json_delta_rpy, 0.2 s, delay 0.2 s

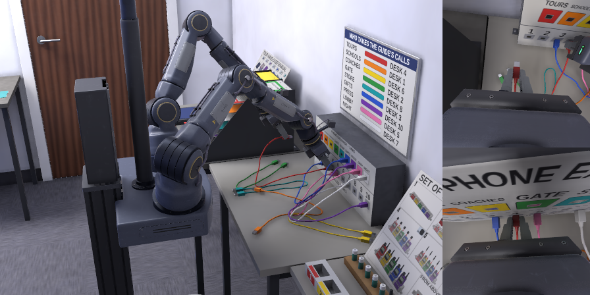R 639 75 76, 50 0 -86, 0 -100 0, 14. L 528 247 144, 50 0 -86, 1 -100 1, 14. Base. Camera -92 -1559 938, 18 90 -40, 98 -21 -3

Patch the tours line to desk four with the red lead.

{"right": {"position": {"x": 0.1, "y": 0.3, "z": 0.0}, "grip": 0.27}, "left": {"grip": 0.00}}
